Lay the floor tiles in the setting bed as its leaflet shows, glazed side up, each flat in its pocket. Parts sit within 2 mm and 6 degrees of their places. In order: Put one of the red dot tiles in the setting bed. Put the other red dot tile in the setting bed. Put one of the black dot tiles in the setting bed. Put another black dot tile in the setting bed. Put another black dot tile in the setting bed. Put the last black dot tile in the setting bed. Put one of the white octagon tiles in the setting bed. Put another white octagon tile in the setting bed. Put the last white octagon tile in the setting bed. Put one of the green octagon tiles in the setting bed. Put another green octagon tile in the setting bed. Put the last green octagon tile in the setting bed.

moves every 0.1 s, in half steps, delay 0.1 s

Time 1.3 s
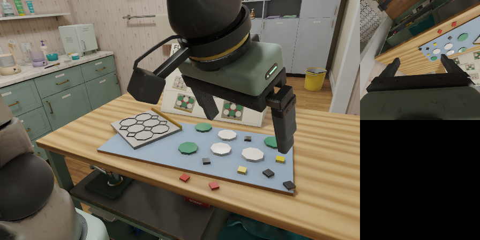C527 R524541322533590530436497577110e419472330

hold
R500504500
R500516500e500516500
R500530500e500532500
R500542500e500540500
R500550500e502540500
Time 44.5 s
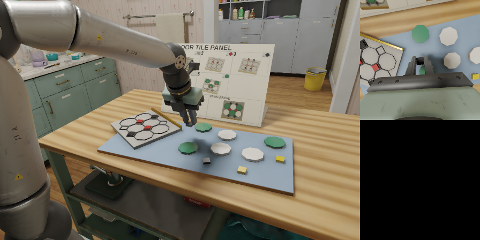C527 R503585416517594531588500453019e432503337

R428510576500470500500
R428514574500470500500
R438516562500476500500
R452516548502482500500
R473514530502488500500
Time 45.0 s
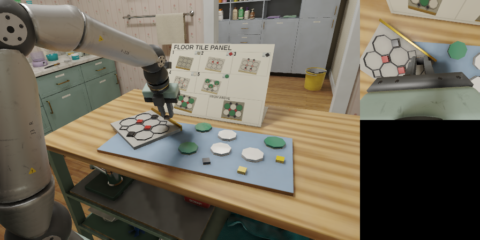C527 R484588436508594534598499478019e435504342

R488512514
R495506503500498502500
R498502500
R502500500500500500500
hold
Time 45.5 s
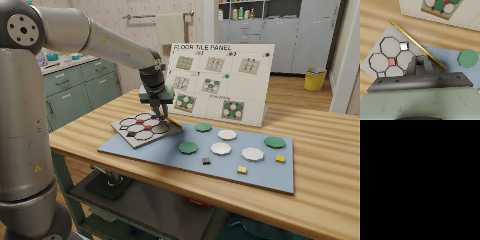C527 R480590440505593535599500484019e436504344

hold
R500512500
R500522500
R500520500
R500514500
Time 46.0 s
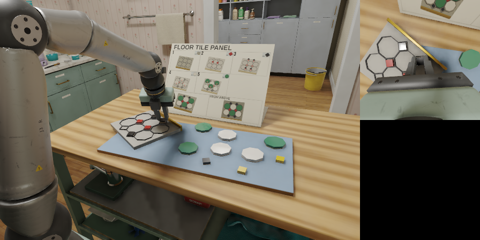C527 R480593440506593535599500484019e437504345

hold
R500504500500500500510
R500502500500500500506
hold
hold
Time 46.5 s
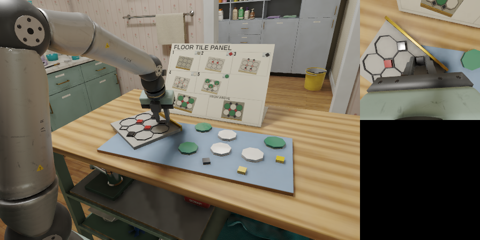C527 R480595440506593535599500484025e438505346

hold
hold
R500488500
R500476498500502500507
R508470487500508500500
R516472474500516500500
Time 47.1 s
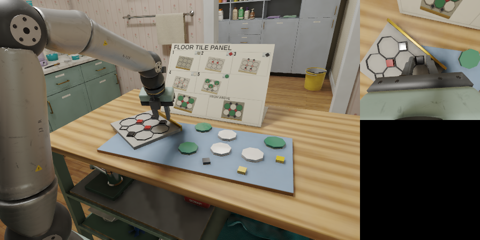C527 R480592440506593535598500482032e437504345

R526476459500528500500
R532482448500536500500
R535488442500538502500
R537492441498538502500
R537496443498538500500
